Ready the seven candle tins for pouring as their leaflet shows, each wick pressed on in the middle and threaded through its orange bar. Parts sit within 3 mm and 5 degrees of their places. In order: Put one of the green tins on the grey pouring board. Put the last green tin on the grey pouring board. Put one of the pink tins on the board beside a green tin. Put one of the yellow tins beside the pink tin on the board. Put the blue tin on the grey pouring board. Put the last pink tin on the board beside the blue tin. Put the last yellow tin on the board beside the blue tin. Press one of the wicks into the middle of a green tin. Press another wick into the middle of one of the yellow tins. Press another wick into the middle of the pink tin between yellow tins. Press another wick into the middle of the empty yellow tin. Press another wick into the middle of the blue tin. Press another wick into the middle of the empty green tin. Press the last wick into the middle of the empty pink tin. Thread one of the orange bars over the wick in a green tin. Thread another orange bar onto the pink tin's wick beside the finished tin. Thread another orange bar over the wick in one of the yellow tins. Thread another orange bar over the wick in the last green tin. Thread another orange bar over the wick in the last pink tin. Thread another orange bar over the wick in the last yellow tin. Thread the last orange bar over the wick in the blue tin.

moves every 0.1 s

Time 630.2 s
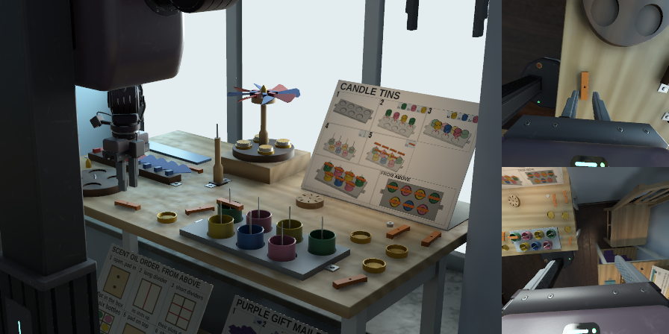C518 R582547572500600500576500435110e524468522 L425656681499600500555500583026e369539693

L497505500500496499500
hold
hold
hold
hold
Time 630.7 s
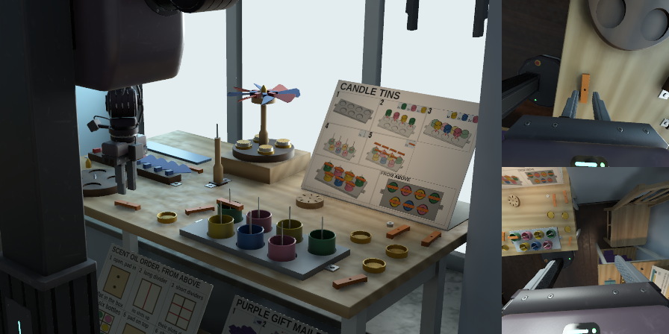C518 R582547572500600500576500435110e524468522 L425658682500600500552500585026e369539692

L499510499
L499520498
L499521498
L499515499
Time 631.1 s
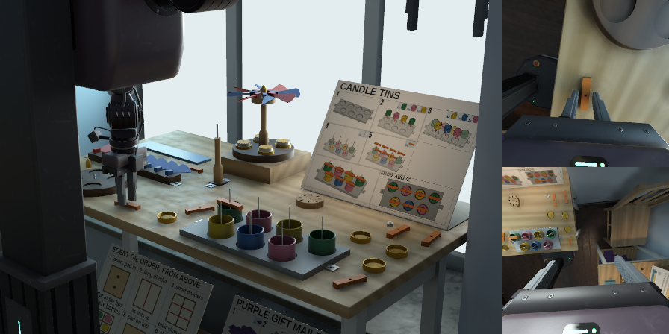C518 R582547572500600500576500435110e524468522 L425665681500600500552500585026e371543693

L499507499
L499502499
L499500500500500500500
L499499500500500500486
hold
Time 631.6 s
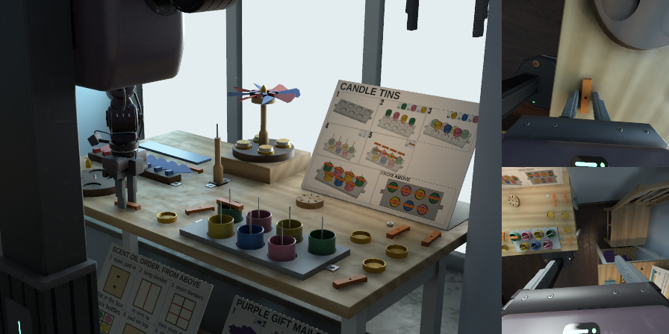C518 R582547572500600500576500435110e524468522 L425667681500600500552500585026e372544693

hold
hold
hold
hold
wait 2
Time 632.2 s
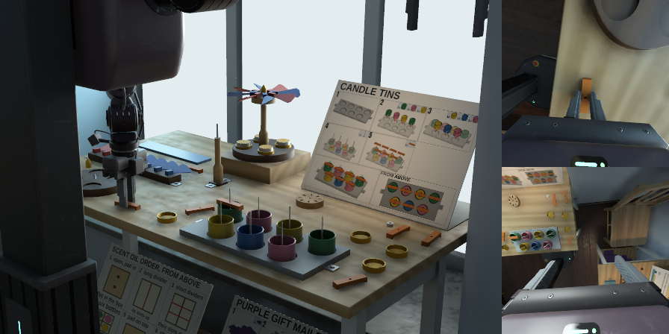C518 R582547572500600500576500435110e524468522 L425667681500600500552500585016e372544693

L500490499
L502478497
L509468492500501500500e499488503
L517462486500502500500e506487506
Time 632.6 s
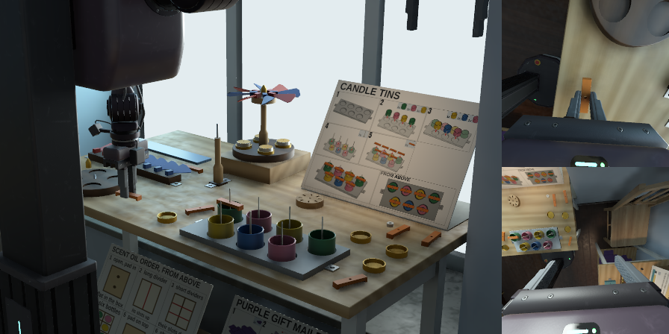C518 R582547572500600500576500435110e524468522 L427658680500600500553500585016e370540693

L524461482500503501500
L531464480
L536470479500502500500
L539474479500503500500
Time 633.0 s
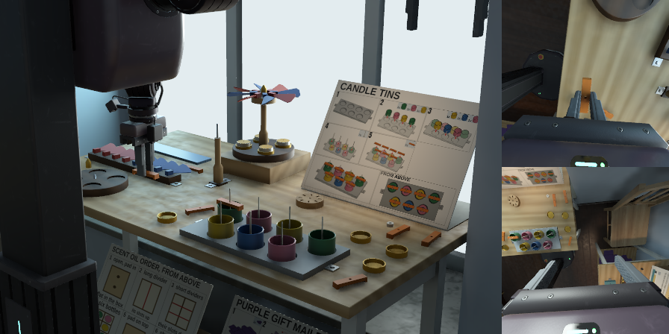C518 R582547572500600500576500435110e524468522 L440642671500600501556500583016e380538696

L541479479
L544484480499502500500
L547488482500503500500e555500500
L548491482500502500500e557497496
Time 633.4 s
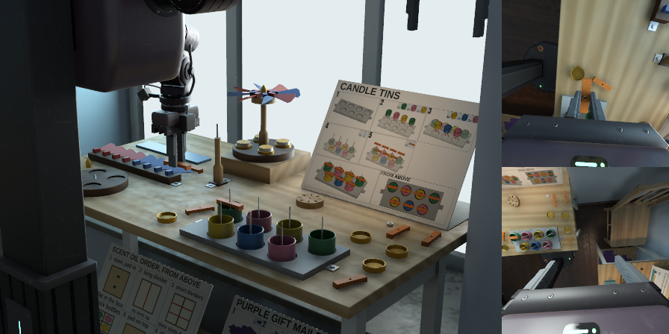C518 R582547572500600500576500435110e524468522 L460635663499600500559500581016e402539698

L547495482500502500500e557494491
L547498482500503499500e553495487
L547499482500503499500e548501483
L547501481e546504479
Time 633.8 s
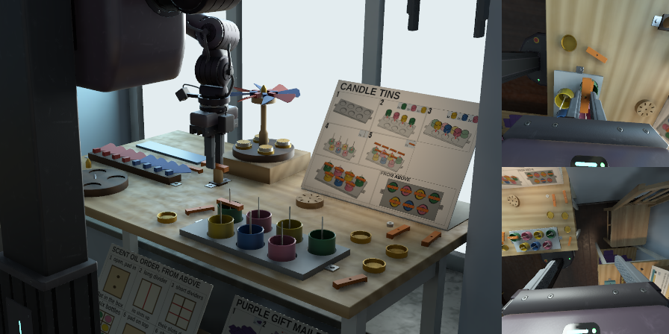C518 R582547572500600500576500435110e524468522 L482634655499600500562500579016e426537693

L546503480500502499500
L544506478500503499500
L539511477
L533515478500502499500
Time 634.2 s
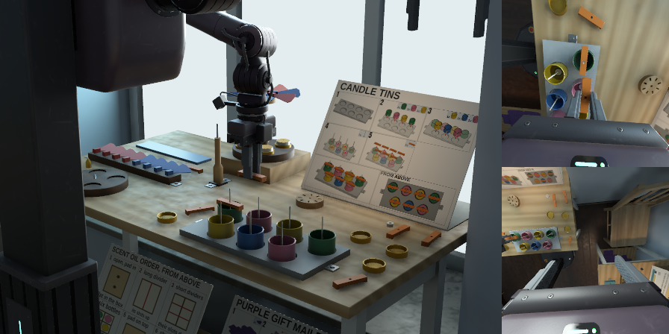C518 R582547572500600500576500435110e524468522 L502637646499600500564501577016e444541681

L521516484
L510513490
L502507496
hold
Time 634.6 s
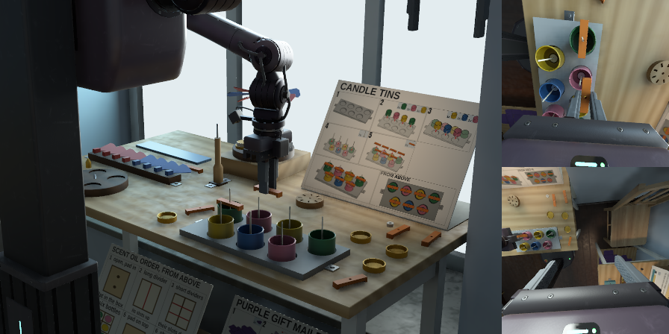C518 R582547572500600500576500435110e524468522 L509643641500600500565500576016e450544674

L498499501500500500500
L499499500
hold
L498499500
